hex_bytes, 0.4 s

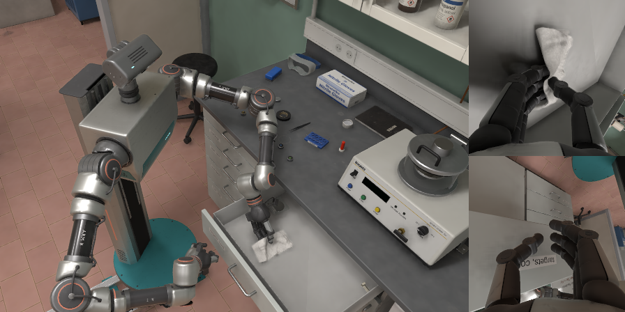R -95 1278 789, 22 68 70, -96 0 29, 10, tips 0 -15 145, 23 13 146, 0 13 146, -23 13 146. L 137 1295 862, 34 79 -51, 43 -61 -66, 0, tips 0 11 146, 23 1 146, 0 -6 149, -23 0 146. Base. Camera 2056, 0 70 71, 100 -1 0

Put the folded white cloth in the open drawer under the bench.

800800800800800800EC08008008008008008008008008008008008008067FE7EBA45809806D0B80091F8148006ED80E8006E380F8006F280D800800800
